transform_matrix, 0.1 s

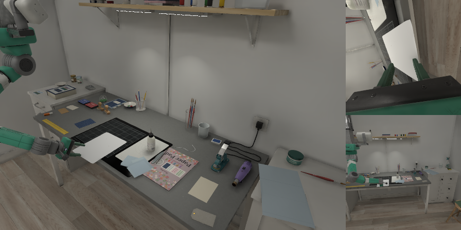R 350 70 57, -1 82 -58, 1 -58 -82, 49. Base. Camera 1364 -378 811, -55 70 -46, 78 63 3
matrix: 1.000 0.011 -0.012 0.350 0.016 -0.575 0.818 0.070 0.002 -0.818 -0.575 0.057; gripper: 0.049
base: 0.000 0.000 0.000

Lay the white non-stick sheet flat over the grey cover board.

matrix: 1.000 0.007 -0.025 0.353 0.026 -0.474 0.880 0.048 -0.005 -0.880 -0.474 0.041
